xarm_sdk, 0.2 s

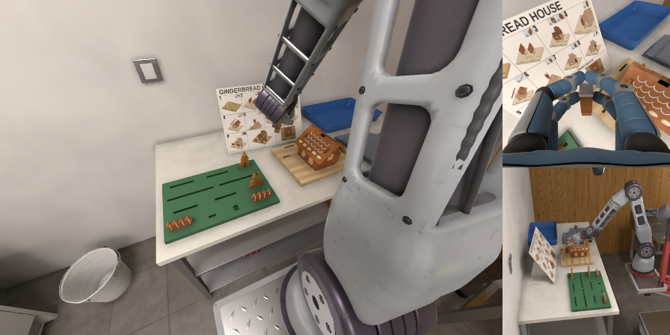R 811 -180 226, 67 -52 -53, -66 -74 -10, 0, tips 18 -8 146, 18 5 146, -18 16 146, -18 -17 146. Base. Camera 290 159 531, 67 -27 -69, -38 -93 0
arm.set_servo_cartesian([811.1, -179.9, 226.3, -169.5, -57.3, -50.5])
arm.set_gripper_position(0)
arm.move_thumb(18.5, -8.1, 145.8)
arm.move_index(18.4, 5.0, 146.1)
arm.move_middle(-18.4, 16.0, 146.2)
arm.move_ring(-18.4, -16.8, 146.2)
base.move(0.0, 0.0, 0.0)

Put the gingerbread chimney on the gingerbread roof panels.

arm.set_servo_cartesian([797.5, -210.4, 238.9, -176.2, -63.4, -52.2])
arm.move_thumb(18.5, -6.0, 144.9)
arm.move_index(18.4, 1.2, 144.0)
arm.move_middle(-18.4, 11.9, 144.9)
arm.move_ring(-18.4, -12.3, 144.7)
base.move(-0.1, 0.0, 0.0)
